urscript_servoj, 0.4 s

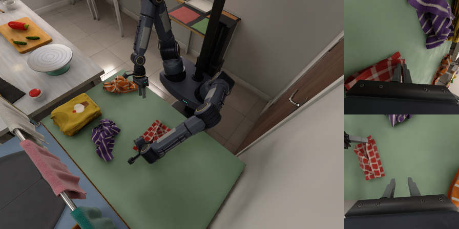R joints -30 15 -32 132 21 20 -10, 378 -147 916, 27 32 -91, -15 -92 -37, 34. L joints 7 68 16 58 3 63 -12, 599 44 829, -13 -60 -79, -16 -77 62, 4. Torso joints 496. Base. Camera 773 366 1747, -43 -29 -86, -65 75 7
servoj([-0.5283, 0.2615, -0.5511, 2.3036, 0.3734, 0.3559, -0.1723]) # right
rq_move(176) # right
servoj([0.1162, 1.1853, 0.2804, 1.0113, 0.0484, 1.0950, -0.2025]) # left
rq_move(247) # left
set_torso([0.496])
set_base([0.000, 0.000, 0.0000])

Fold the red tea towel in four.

servoj([0.1151, 1.1870, 0.2802, 1.0143, 0.0486, 1.0901, -0.2019]) # left
rq_move(255) # left
set_base([0.000, 0.000, -0.0001])
